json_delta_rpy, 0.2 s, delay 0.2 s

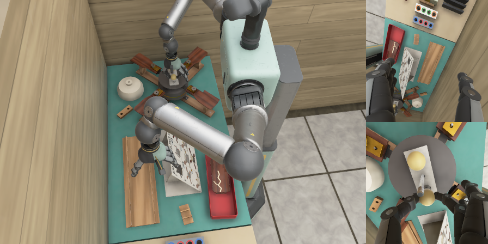R 344 -342 183, -3 -1 -100, -100 6 3, 26, tips 0 -23 145, 23 77 145, 0 21 146, -23 77 146. L 407 381 520, 0 0 -100, 94 35 0, 126, tips 0 76 145, 23 -74 147, 0 -74 147, -23 -74 147. Base. Camera 313 895 1565, -1 -56 -83, -100 2 0

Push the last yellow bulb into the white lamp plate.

{"right": {"position": {"x": 0.0, "y": 0.2, "z": -2.1}, "grip": 0.09}}
